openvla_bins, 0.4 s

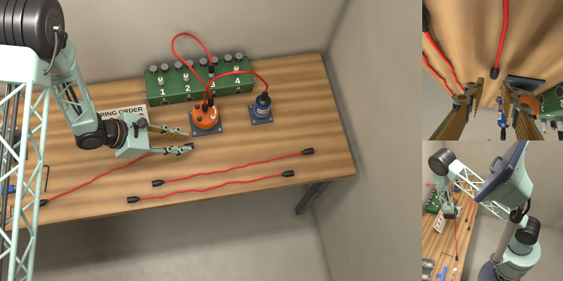R -98 6 1482, 74 10 66, -20 -91 36, 38. Base. Camera 1438, 0 -37 -93

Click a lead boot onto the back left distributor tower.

136 134 148 128 130 126 56 128 128 128
